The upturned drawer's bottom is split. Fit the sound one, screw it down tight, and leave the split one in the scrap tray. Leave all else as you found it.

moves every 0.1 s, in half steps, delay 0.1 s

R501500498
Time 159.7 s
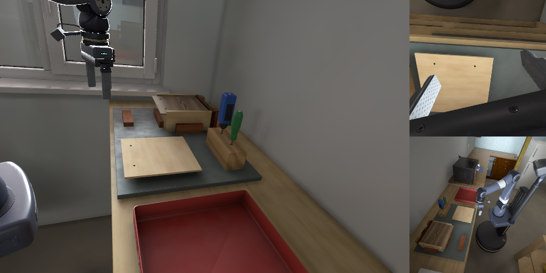C526 R431557418500600500436500576110e388473350

R501494498
R501482498e500482500
R500466500e500464500
R500456500e500458500
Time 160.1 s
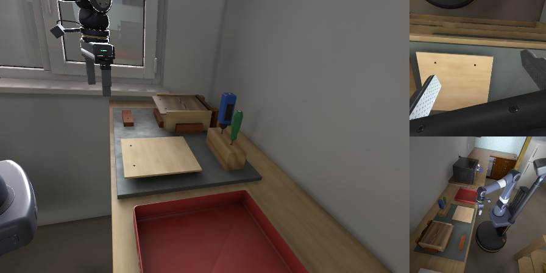C526 R431553418500600500436500576110e388469350

R501450498e499460497
R501452498e499460497
R499456497e500460500
R498460499e500460500
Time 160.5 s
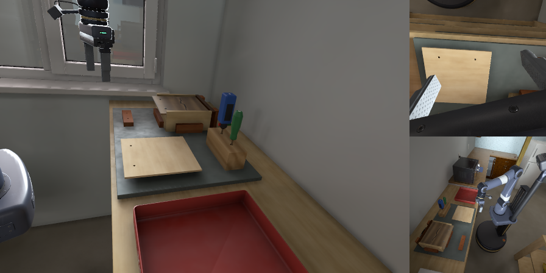C526 R431542418500600500436500576110e388460349

R500462500e500460500
R501464498e502460501
R501470498e501460503
R501484498e502472504
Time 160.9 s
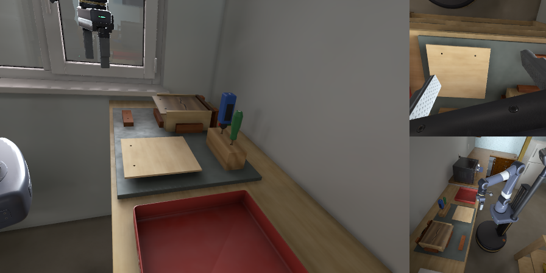C526 R431534418500600500435500576110e388451349

hold
hold
hold
hold
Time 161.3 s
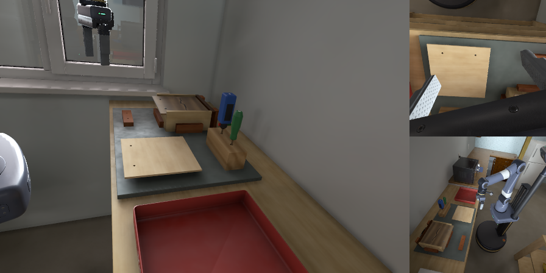C526 R431534418500600500436500576110e388450350

hold
B501505495
B503516486
B507529475
B510540464
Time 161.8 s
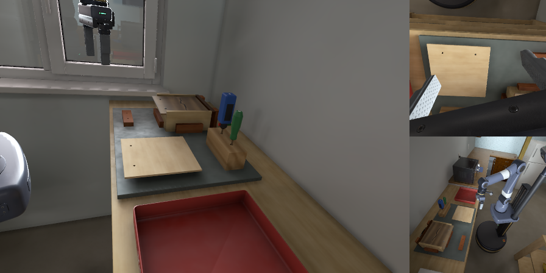C526 R432534419500600500438500578110e385450355

B512548456
B514555450
B515558448
B515560446
